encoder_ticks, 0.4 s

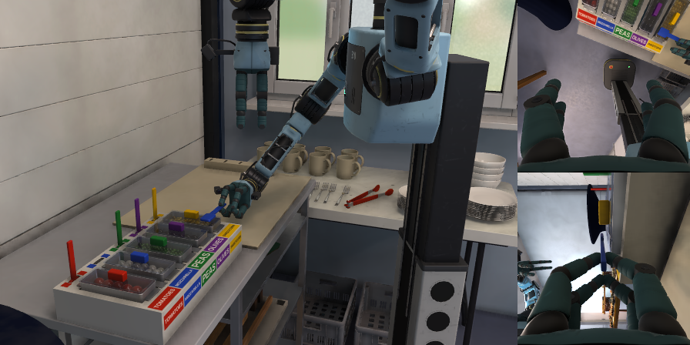R joints 23 49 -73 78 6 51 -148, 412 -102 105, 33 95 0, 0 0 -100, 0, tips 19 -8 129, 19 7 130, -19 5 130, -19 -4 130. L joints -11 131 33 127 -48 80 -41, 347 221 428, 0 0 -100, 0 -100 0, 112, tips 19 66 131, 19 -66 131, -19 -66 131, -19 66 131. Torso joints 874. Base. Camera 340 1142 619, -1 -95 -32, -100 0 1
2308,2608,1217,2940,2113,2628,359,0,19,-8,129,19,7,130,-19,5,130,-19,-4,130,1926,3534,2425,3488,1506,2955,1577,112,19,66,131,19,-66,131,-19,-66,131,-19,66,131,874,0,0,2048

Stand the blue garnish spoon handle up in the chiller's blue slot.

2313,2630,1218,2979,2121,2612,362,0,19,20,110,19,-35,94,-19,-34,94,-19,35,93,1925,3533,2425,3488,1506,2954,1577,112,19,66,131,19,-66,131,-19,-66,131,-19,66,131,874,0,0,2048
